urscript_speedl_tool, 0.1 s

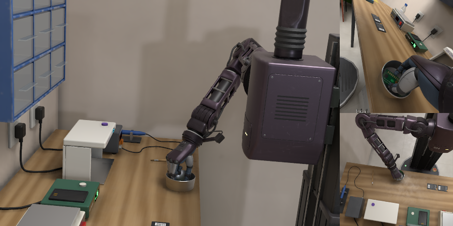R 73 576 1328, 6 99 -8, -79 0 -61, 14, tips 13 21 104, 13 57 105, 5 37 61, -9 34 52, -18 33 48. Camera 594, 2 27 96, 100 -7 0

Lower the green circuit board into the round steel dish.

speedl(in_tool([0.006, -0.001, -0.084, 0.00, 0.00, 0.00]), a=5)
rq_move(207)
set_thumb([-0.001, -0.005, 0.012])
set_index([0.000, 0.000, 0.000])
set_middle([0.000, 0.000, 0.000])
set_ring([0.000, 0.000, 0.000])
set_little([0.000, 0.000, 0.000])
